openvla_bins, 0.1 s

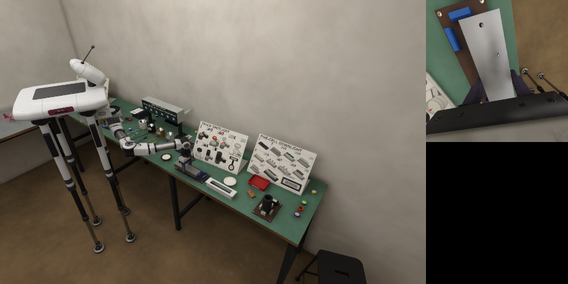R -190 190 1798, -1 82 57, -61 45 -66, 56. Base. Camera 1247, 0 -82 -57

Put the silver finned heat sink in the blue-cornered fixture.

135 127 133 128 128 128 106 128 128 128
